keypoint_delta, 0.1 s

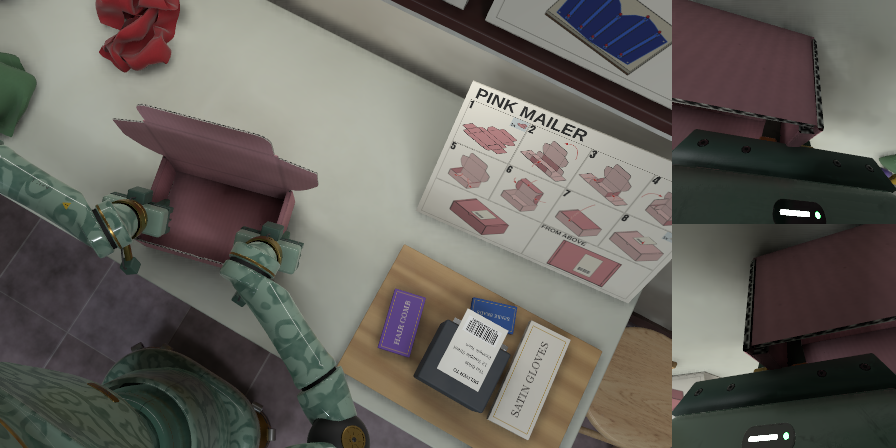R -119 1114 256, 13 88 45, -96 -1 28, 9. L -350 1115 321, 12 89 45, -96 0 27, 10. Base. Camera 1135, -1 97 24, 100 1 0

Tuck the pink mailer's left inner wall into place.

R500506499491498508509497503 L499514499505496506496497508 B500500500
